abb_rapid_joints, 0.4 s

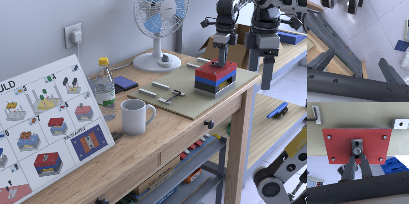R joints 94 70 -93 130 -89 90 87, 334 -259 124, 0 0 -100, -47 -88 0, 15. L joints -25 131 46 119 129 -83 52, 339 220 282, 0 0 -100, 0 100 0, 110. Torso joints 334. Base. Camera 668 1279 754, -5 -89 -46, -100 5 0
T_ROB_R: MoveAbsJ [93.6,70.3,-92.9,129.5,-88.8,89.6,87.2], vmax, fine, tool0;
T_ROB_R: g_MoveTo 14.7;
T_ROB_L: MoveAbsJ [-24.5,131.4,46.2,119.1,128.9,-83.5,51.9], vmax, fine, tool0;
T_ROB_L: g_MoveTo 110.0;
Set_torso [334.3];
Set_base [0.0,0.0,0.0];

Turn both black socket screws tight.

T_ROB_R: MoveAbsJ [94.0,70.5,-92.9,129.5,-88.5,89.8,72.1], vmax, fine, tool0;
T_ROB_R: g_MoveTo 0.0;
T_ROB_L: MoveAbsJ [-24.4,131.4,46.3,118.8,129.2,-83.8,51.8], vmax, fine, tool0;
Set_torso [332.3];
Set_base [-0.1,0.1,0.0];
